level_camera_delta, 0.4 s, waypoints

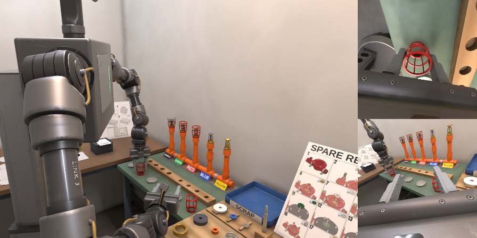R -36 483 836, 19 0 98, 98 0 -19, 66. L -217 639 1333, 0 100 1, 95 0 30, 50. Base. Camera 668, 0 25 97, 100 -1 0

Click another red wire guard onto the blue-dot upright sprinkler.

R500500500499500500500 L503490500500501500490 B500500500
